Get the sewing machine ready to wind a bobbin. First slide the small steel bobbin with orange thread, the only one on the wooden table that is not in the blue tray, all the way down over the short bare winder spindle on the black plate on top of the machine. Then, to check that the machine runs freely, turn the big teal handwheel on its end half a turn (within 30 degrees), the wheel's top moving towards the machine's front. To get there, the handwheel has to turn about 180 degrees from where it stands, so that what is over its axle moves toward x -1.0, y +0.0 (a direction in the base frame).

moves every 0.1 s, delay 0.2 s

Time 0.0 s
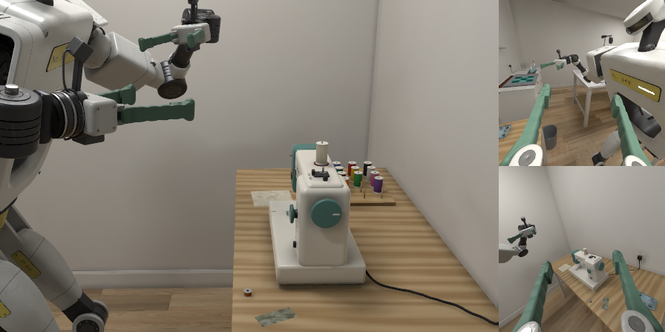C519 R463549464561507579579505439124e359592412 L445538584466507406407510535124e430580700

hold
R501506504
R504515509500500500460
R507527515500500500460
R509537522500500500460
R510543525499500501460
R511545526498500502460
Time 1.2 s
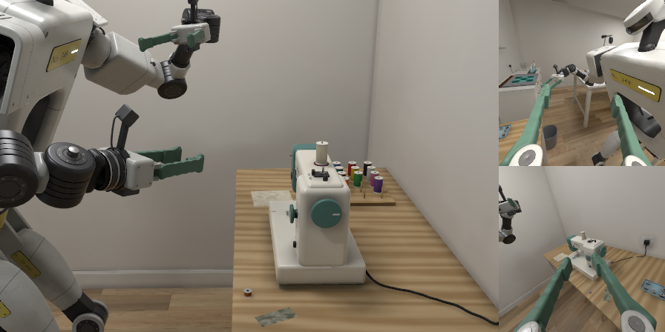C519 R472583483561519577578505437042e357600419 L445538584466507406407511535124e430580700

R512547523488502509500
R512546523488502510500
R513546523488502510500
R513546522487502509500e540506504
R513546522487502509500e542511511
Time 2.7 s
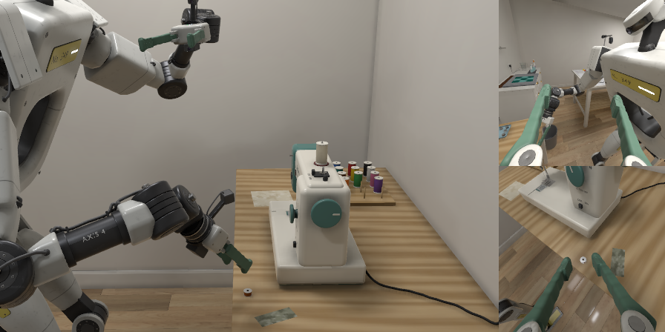C519 R493658521547574549572500431042e398616439 L445538584466507406407511535124e430580700

R509525509
R505516505
R503509502
R501504501
hold
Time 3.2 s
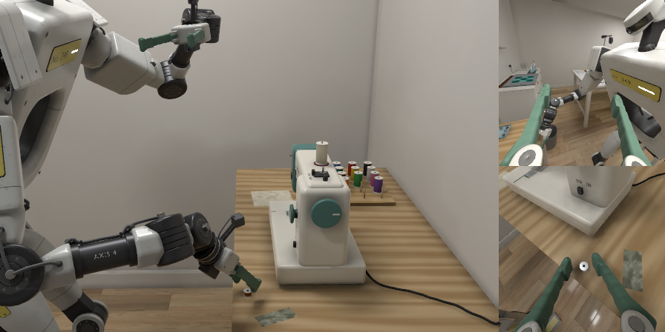C519 R498674527547574549572500431042e397622449 L446538584466507406407510535124e430580700

R500500500
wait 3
R500501500
R501504501
R501506501
R501505501
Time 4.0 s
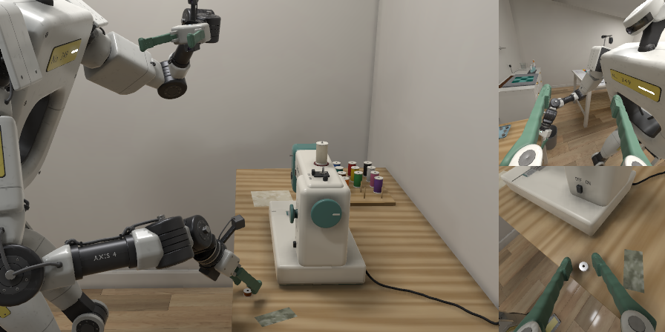C519 R498675527547573549572500430042e397622450 L446538584466507406407510535124e430580700

R501505501
R501506501
R501505501
R500505501
R500505500
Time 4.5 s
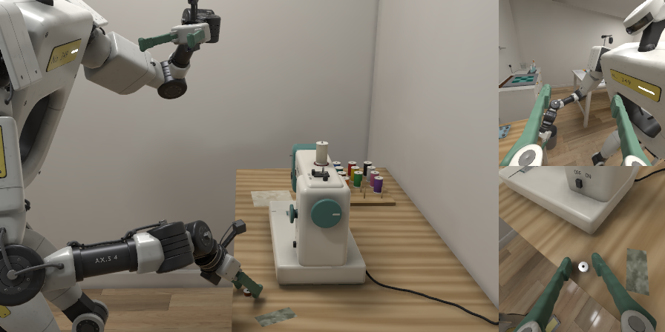C519 R498678528547573549572500430042e397623451 L445538584466507406407510535124e430580700

R501504500
R501504501
R501506501
R501500500
R501500501
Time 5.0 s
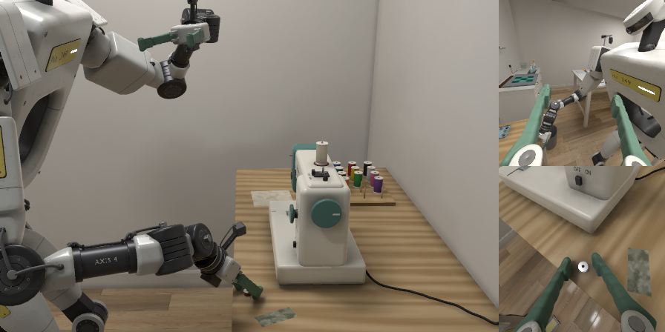C519 R499679528547573549572500430042e396623451 L445538584466507406407511535124e430580700

hold
hold
hold
hold
R500501500500500500460
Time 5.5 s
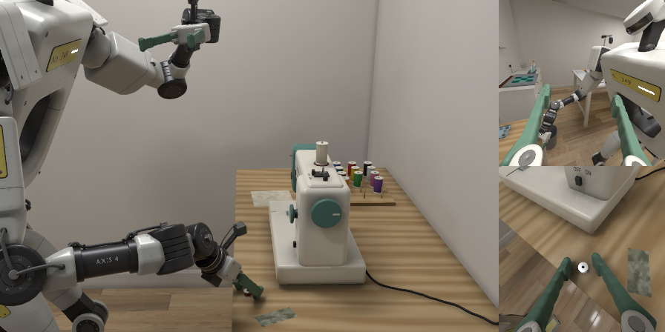C519 R499679528547573549572500430042e397623451 L445538584466507406407511535124e430580700

R500501500500500500460
R500500500500500500490
R500500500500500500461
R501500500
hold
hold
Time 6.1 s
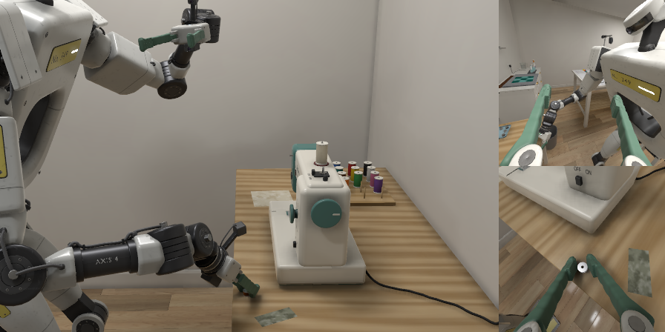C519 R499679528547573549572500430020e397623451 L445538584466507406407511535124e430580700

hold
hold
hold
R501489501
R503476502
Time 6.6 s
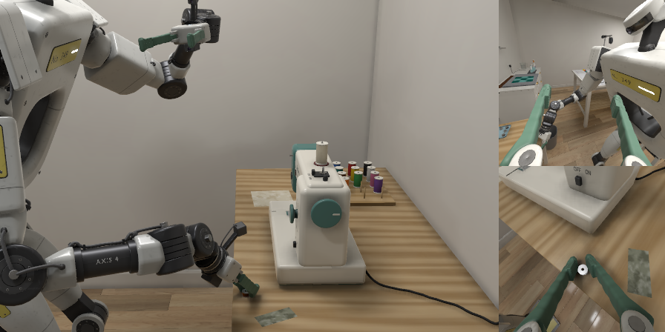C519 R499679528547573549572500430016e397623451 L446538584466507406407510535124e430580700

R506462503
R509452505500502500500e521493500
R511448506500504500500e525493505
R512448507500506501500e530491507
R513449507500507501500e536488509
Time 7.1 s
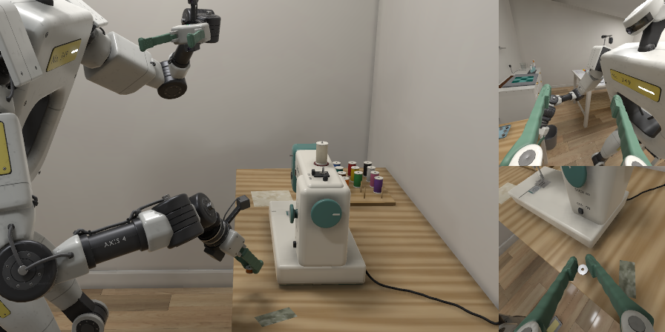C519 R502661530549573548570500429016e402621450 L446538584466507406407511535124e430580700

R515449508500507500500e543480504
R516450509500506500500e551467495
R516452508500506501500e553460495
R516458508500506501500e546465505
R515461509500506501500e541468510
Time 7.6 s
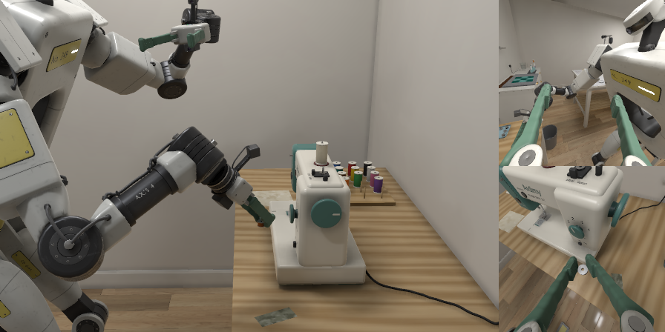C519 R509633534555573541560499420016e423611452 L446538584466507406407510535124e430580700

R515462510500506501500e541458503
R517463510500506500500e541446497
R519463510500505500500e538442498
R523464513500505501500e535441505
R529465517500506501500e532441513
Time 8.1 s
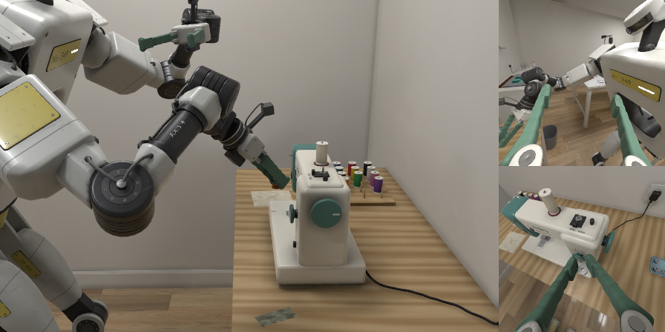C519 R518611540559573534551499414016e446588453 L446538584466507406407510535124e430580700

R530478519e523454514
R528496518500502500500e514470510
R520506512e507485506
R511508506e502495501
R504508502e499501497
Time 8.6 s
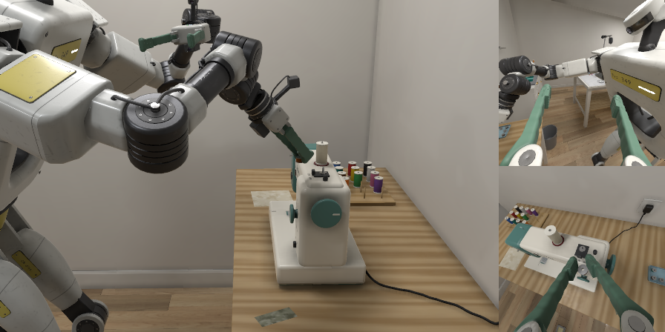C519 R533601549561574530544500410016e461562459 L446538584466507406407510535124e430580700

hold
R500501500
hold
R500501501
hold
R500500500
